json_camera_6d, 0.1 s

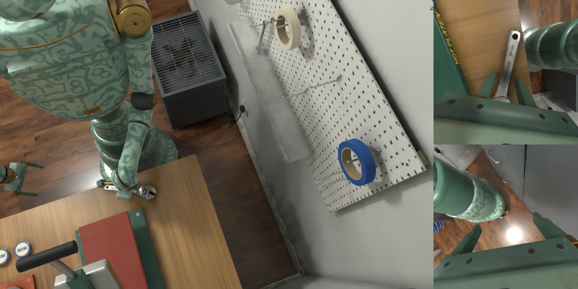R -777 157 1515, 47 24 85, -13 97 -21, 110. L -347 172 1364, -19 30 93, 12 -94 33, 43. Camera 2252, 0 -33 -95
{"right": {"position": [-0.777, 0.157, 1.515], "rotation": [0.876, 0.010, -0.483, -0.126, 0.970, -0.207], "gripper": 0.110}, "left": {"position": [-0.347, 0.172, 1.364], "rotation": [-0.975, -0.170, -0.145, 0.116, -0.939, 0.325], "gripper": 0.043}}

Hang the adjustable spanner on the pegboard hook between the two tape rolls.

{"right": {"position": [-0.777, 0.157, 1.515], "rotation": [0.876, 0.010, -0.483, -0.126, 0.970, -0.207], "gripper": 0.110}, "left": {"position": [-0.347, 0.174, 1.369], "rotation": [-0.975, -0.171, -0.144, 0.116, -0.938, 0.326], "gripper": 0.043}}
